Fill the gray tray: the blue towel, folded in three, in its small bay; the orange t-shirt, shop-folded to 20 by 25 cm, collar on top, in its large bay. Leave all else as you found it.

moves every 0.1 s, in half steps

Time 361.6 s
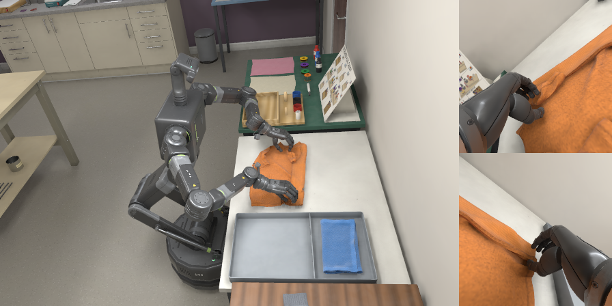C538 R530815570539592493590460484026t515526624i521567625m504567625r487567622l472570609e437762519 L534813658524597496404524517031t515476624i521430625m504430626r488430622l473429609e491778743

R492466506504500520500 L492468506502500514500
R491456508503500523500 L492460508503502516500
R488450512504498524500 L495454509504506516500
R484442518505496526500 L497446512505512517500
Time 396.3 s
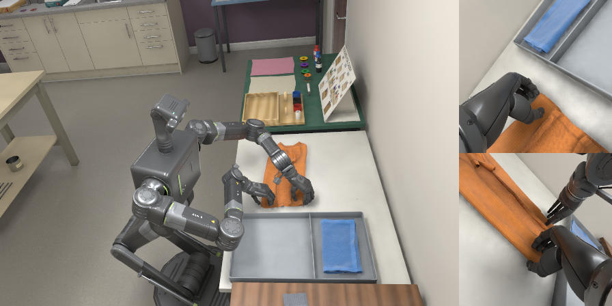C538 R500819573510599501599489509030t515524624i521569626m504569625r488570622l472572609e465775490 L542819568493600503410492542030t515476624i521431625m504430625r487430622l472429609e496774652

R497510499 L497508499
R497508499 L497510499
R499506498
hold
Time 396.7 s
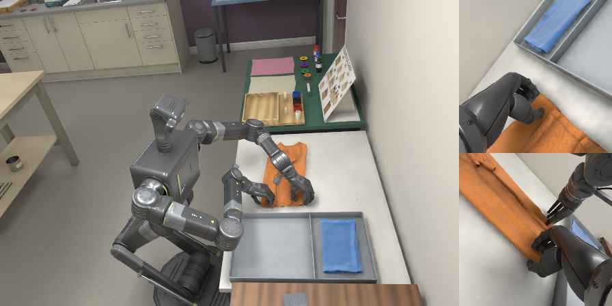C538 R500820573510599501599490509029t515525624i521569626m504569625r488570622l472572609e465775490 L542820568494600502410493542030t515476624i521431625m504430625r487430622l472429609e496775652

Rt500499501
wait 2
Lt500499501
Li501498501
Rt500502500i500496500m500497500r500497500l500497500 Lt500497500i501501501m500502500r500503500l500503500
R502506499t500505500i500494500m500495500r500495500l500495500 L494508501t500493500i500504501m500504501r500505500l500505500
R504506498i500494500m500495500r500495500l500495500 L492508501i500505500r500505500l500505500
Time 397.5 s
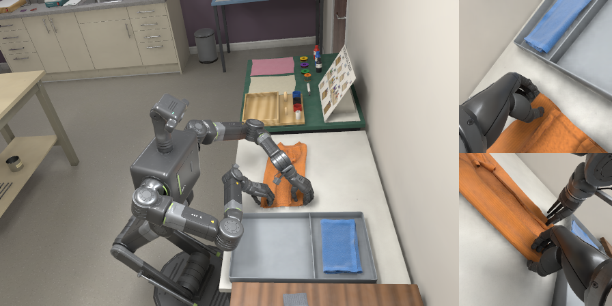C538 R500819573510599501599490509024t514526625i521565626m504566625r488566622l472568609e465775490 L541820568494600502410493542025t515473625i521433626m504433625r487434622l472432609e496775652

R506504498t501505500i500494500m500495500r500495500l500495500 L490508502t500494499i500507499m500505500r500505500l500505500
R506504498t501505500i500494500m500495500r500495500l500495500 L491506504t500493499i500507499m500506499r500505500l500505500
R506504499t500505500i500494500m500495500r500495500l500495500 L493506503i500505500m500506500r500505500l500505500
R506504499t500505500i500493500m500495500r500495500l500495500 L493504503i500504500m500505500r500506500l501505500
